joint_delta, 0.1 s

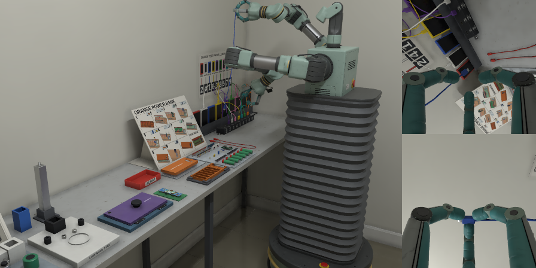R joints 130 10 -86 109 80 -123 -15, 540 25 703, 100 0 6, 5 50 -86, 15, tips 0 -16 132, 13 7 132, -14 8 132. L joints 97 13 -109 134 86 -123 166, 469 27 238, 73 0 -68, -68 0 -73, 36, tips 0 26 132, 22 -13 133, -23 -13 132. Torso joints 386. Base. Camera -471 1924 679, 52 -80 -29, -84 -54 0

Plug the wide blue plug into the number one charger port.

R499503501501497502497485t500509495i489493491m511493492 L500499500500500500501501t500500500i501500499m500500500 B500500500
